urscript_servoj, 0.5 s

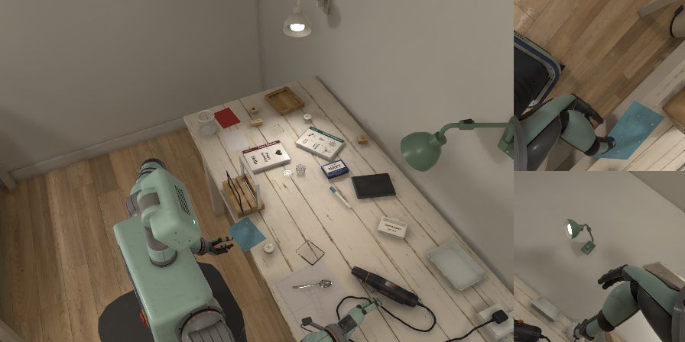R joints -4 58 -6 137 0 -47 86, 459 -296 272, 76 13 -64, 65 -6 76, 73, tips 13 -3 104, 18 82 105, 3 82 106. L joints 26 67 -97 125 -18 -78 -42, 291 271 2, 99 -9 -8, 9 2 100, 16, tips 13 -19 104, 12 -59 105, 5 -36 62. Torso joints 271. Base. Camera -5 -670 1462, 28 61 -74, 88 -48 -6
servoj([-0.0637, 1.0121, -0.1031, 2.3952, -0.0044, -0.8206, 1.4993]) # right
rq_move(25) # right
set_thumb([0.013, -0.003, 0.104]) # right
set_index([0.018, 0.082, 0.105]) # right
set_middle([0.003, 0.082, 0.106]) # right
servoj([0.4483, 1.1680, -1.6991, 2.1768, -0.3073, -1.3666, -0.7319]) # left
rq_move(205) # left
set_thumb([0.013, -0.019, 0.104]) # left
set_index([0.012, -0.059, 0.105]) # left
set_middle([0.005, -0.036, 0.062]) # left
set_torso([0.271])
set_base([0.000, 0.000, 0.0000])

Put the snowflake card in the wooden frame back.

rq_move(24) # right
set_thumb([0.012, -0.003, 0.105]) # right
servoj([0.5063, 1.1665, -1.6808, 2.1397, -0.2651, -1.3028, -0.7648]) # left
set_thumb([0.013, -0.020, 0.105]) # left
set_index([0.013, -0.059, 0.105]) # left
set_base([0.000, 0.000, 0.0002])
